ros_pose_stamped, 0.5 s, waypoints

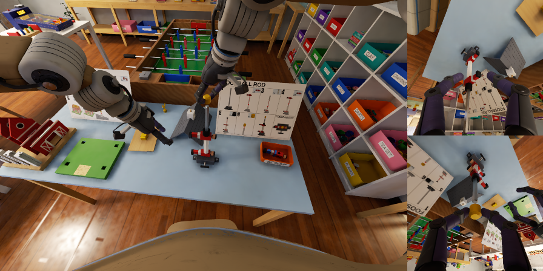R 459 -36 392, 28 20 -94, -59 81 0, 17, tips 0 -17 145, 0 16 146. L 410 108 281, 20 -38 -90, 86 51 -2, 44, tips 0 31 146, 0 -30 146. Base. Head -3 52. Camera 95 -3 678, 61 -4 -79, -6 -100 0
right_pose: {position: {x: 0.4588, y: -0.0357, z: 0.3918}, orientation: {x: -0.303, y: 0.937, z: 0.055, w: 0.165}}
right_gripper: {position: 0.0167}
right_thumb: {thumb_x: 0.0000, thumb_y: -0.0168, thumb_z: 0.1455}
right_index: {index_x: 0.0000, index_y: 0.0165, index_z: 0.1461}
left_pose: {position: {x: 0.4100, y: 0.1084, z: 0.2808}, orientation: {x: 0.479, y: 0.850, z: -0.117, w: 0.185}}
left_gripper: {position: 0.0444}
left_thumb: {thumb_x: 0.0000, thumb_y: 0.0308, thumb_z: 0.1458}
left_index: {index_x: 0.0000, index_y: -0.0302, index_z: 0.1463}
base: {forward: 0.0000, left: 0.0000, turn_left: 0.000}
head: {pan: -0.057, tilt: 0.912}

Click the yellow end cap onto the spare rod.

right_pose: {position: {x: 0.4581, y: -0.0376, z: 0.3906}, orientation: {x: -0.303, y: 0.937, z: 0.055, w: 0.165}}
right_gripper: {position: 0.0018}
right_thumb: {thumb_x: 0.0000, thumb_y: 0.0039, thumb_z: 0.1357}
right_index: {index_x: 0.0000, index_y: -0.0143, index_z: 0.1304}
left_pose: {position: {x: 0.4101, y: 0.1065, z: 0.2812}, orientation: {x: 0.479, y: 0.850, z: -0.117, w: 0.185}}
left_gripper: {position: 0.0445}
left_thumb: {thumb_x: 0.0000, thumb_y: 0.0312, thumb_z: 0.1457}
left_index: {index_x: 0.0000, index_y: -0.0308, index_z: 0.1463}
base: {forward: 0.0001, left: -0.0002, turn_left: 0.000}
